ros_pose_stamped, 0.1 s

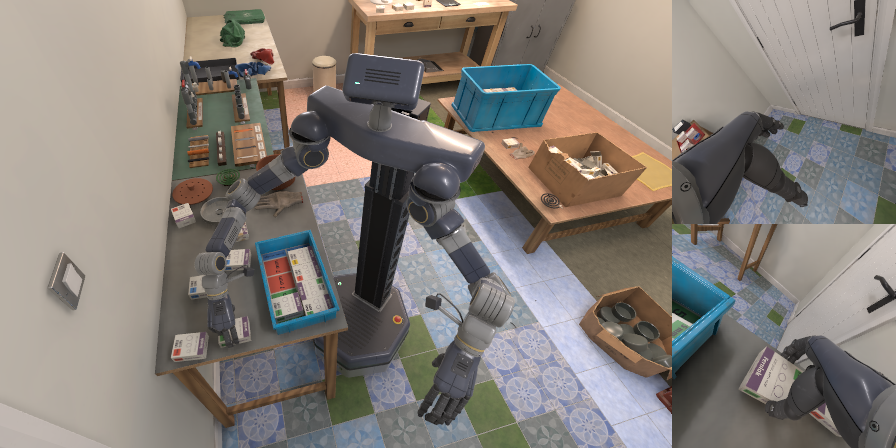R 579 -145 35, 0 0 -100, 64 77 0, 66, tips 15 6 124, 24 87 125, 6 88 125, -10 40 61, -21 40 55. L 463 425 265, 10 -15 -98, -98 -21 -7, 96, tips 15 12 123, 21 -106 124, 4 -106 125, -13 -107 122, -28 -104 102. Base. Camera 789 390 1070, -55 -38 -74, -59 81 1
right_pose: {position: {x: 0.5793, y: -0.1451, z: 0.0346}, orientation: {x: -0.341, y: -0.940, z: 0.001, w: 0.001}}
right_gripper: {position: 0.0662}
right_thumb: {thumb_x: 0.0153, thumb_y: 0.0063, thumb_z: 0.1244}
right_index: {index_x: 0.0240, index_y: 0.0874, index_z: 0.1252}
right_middle: {middle_x: 0.0064, middle_y: 0.0877, middle_z: 0.1249}
right_ring: {ring_x: -0.0096, ring_y: 0.0399, ring_z: 0.0610}
right_little: {little_x: -0.0209, little_y: 0.0397, little_z: 0.0549}
left_pose: {position: {x: 0.4631, y: 0.4253, z: 0.2651}, orientation: {x: 0.773, y: -0.628, z: 0.088, w: 0.027}}
left_gripper: {position: 0.0960}
left_thumb: {thumb_x: 0.0151, thumb_y: 0.0120, thumb_z: 0.1231}
left_index: {index_x: 0.0211, index_y: -0.1057, index_z: 0.1242}
left_middle: {middle_x: 0.0040, middle_y: -0.1062, middle_z: 0.1253}
left_ring: {ring_x: -0.0125, ring_y: -0.1069, ring_z: 0.1215}
left_little: {little_x: -0.0281, little_y: -0.1044, little_z: 0.1022}
base: {forward: 0.0000, left: 0.0000, turn_left: 0.000}

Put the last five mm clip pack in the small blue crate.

right_pose: {position: {x: 0.5795, y: -0.1452, z: 0.0419}, orientation: {x: -0.341, y: -0.940, z: 0.001, w: 0.001}}
right_gripper: {position: 0.0513}
right_thumb: {thumb_x: 0.0160, thumb_y: 0.0244, thumb_z: 0.1233}
right_index: {index_x: 0.0235, index_y: 0.0770, index_z: 0.1251}
right_middle: {middle_x: 0.0062, middle_y: 0.0782, middle_z: 0.1239}
right_ring: {ring_x: -0.0096, ring_y: 0.0400, ring_z: 0.0588}
right_little: {little_x: -0.0208, little_y: 0.0397, little_z: 0.0534}
left_pose: {position: {x: 0.4629, y: 0.4253, z: 0.2652}, orientation: {x: 0.773, y: -0.628, z: 0.088, w: 0.026}}
base: {forward: -0.0001, left: 0.0000, turn_left: 0.000}
